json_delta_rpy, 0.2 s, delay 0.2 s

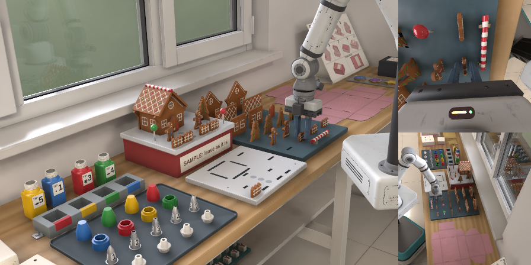R 307 288 42, 0 0 -100, -70 -72 0, 23. Base. Camera -1150 702 639, 93 -5 -36, -7 -100 -4

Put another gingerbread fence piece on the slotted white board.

{"arm": {"grip": 0.06}}
